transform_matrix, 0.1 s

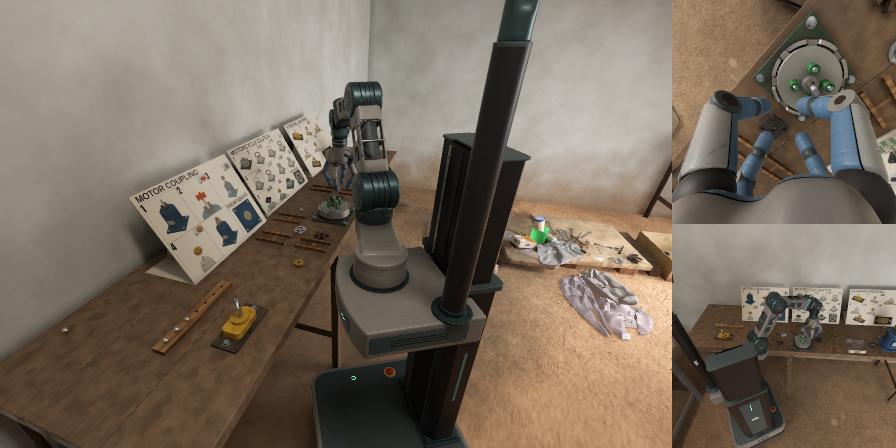R 58 -570 122, 0 0 -100, 88 -48 0, 51, tips 0 -35 158, 36 0 157, 0 36 157, -34 0 157. Base. Camera 288 644 617, -15 -86 -49, -98 18 -1
matrix: 0.475 0.880 -0.002 0.058 0.880 -0.475 0.002 -0.570 0.001 -0.002 -1.000 0.122; gripper: 0.051; thumb: 0.000 -0.035 0.158; index: 0.036 0.000 0.157; middle: 0.000 0.036 0.157; ring: -0.034 0.000 0.157
base: 0.000 0.000 0.000

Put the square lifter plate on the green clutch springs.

matrix: 0.476 0.879 -0.003 0.057 0.879 -0.476 -0.002 -0.608 -0.003 -0.002 -1.000 0.106; gripper: 0.050; thumb: 0.000 -0.035 0.157; middle: 0.000 0.034 0.157
